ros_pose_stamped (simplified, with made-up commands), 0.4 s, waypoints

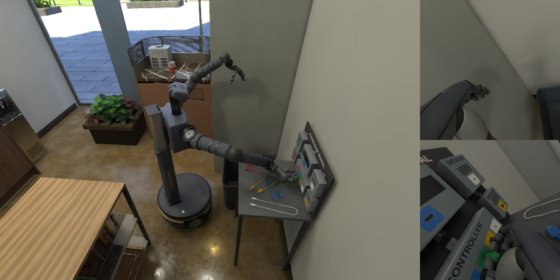R 594 -697 91, 85 -50 -17, -51 -86 -4, 5, tips 18 32 107, 18 59 109, 6 45 62, -10 43 56, -22 42 51. L 603 86 450, 0 0 -100, -100 0 0, 96, tips 15 12 123, 21 -106 124, 4 -106 125, -13 -107 122, -28 -104 102. Base. Camera -273 -1276 1142, 32 71 -63, 90 -43 -3
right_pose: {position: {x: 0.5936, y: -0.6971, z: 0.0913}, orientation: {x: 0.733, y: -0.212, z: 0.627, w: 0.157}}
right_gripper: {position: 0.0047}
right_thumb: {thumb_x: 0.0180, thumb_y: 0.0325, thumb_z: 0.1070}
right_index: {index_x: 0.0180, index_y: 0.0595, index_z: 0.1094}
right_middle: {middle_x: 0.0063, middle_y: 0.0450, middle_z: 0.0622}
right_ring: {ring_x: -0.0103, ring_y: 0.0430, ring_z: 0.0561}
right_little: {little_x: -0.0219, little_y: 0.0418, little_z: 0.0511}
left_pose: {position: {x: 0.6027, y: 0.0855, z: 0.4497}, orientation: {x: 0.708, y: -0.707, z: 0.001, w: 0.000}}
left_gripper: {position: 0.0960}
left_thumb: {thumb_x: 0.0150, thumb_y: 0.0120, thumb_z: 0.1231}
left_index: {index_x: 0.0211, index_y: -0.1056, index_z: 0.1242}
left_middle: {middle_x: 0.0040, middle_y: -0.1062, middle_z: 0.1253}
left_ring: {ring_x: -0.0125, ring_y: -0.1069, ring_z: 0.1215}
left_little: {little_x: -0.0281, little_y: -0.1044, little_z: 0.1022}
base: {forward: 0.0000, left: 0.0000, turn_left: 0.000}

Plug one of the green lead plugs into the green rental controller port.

right_pose: {position: {x: 0.6097, y: -0.7056, z: 0.0891}, orientation: {x: 0.734, y: -0.212, z: 0.626, w: 0.156}}
right_gripper: {position: 0.0000}
right_thumb: {thumb_x: 0.0212, thumb_y: 0.0593, thumb_z: 0.0879}
right_index: {index_x: 0.0249, index_y: 0.0314, index_z: 0.0874}
right_middle: {middle_x: 0.0063, middle_y: 0.0448, middle_z: 0.0634}
right_ring: {ring_x: -0.0104, ring_y: 0.0432, ring_z: 0.0566}
right_little: {little_x: -0.0211, little_y: 0.0408, little_z: 0.0519}
left_pose: {position: {x: 0.6049, y: 0.0835, z: 0.4488}, orientation: {x: 0.707, y: -0.707, z: 0.000, w: 0.000}}
base: {forward: -0.0001, left: 0.0000, turn_left: 0.000}
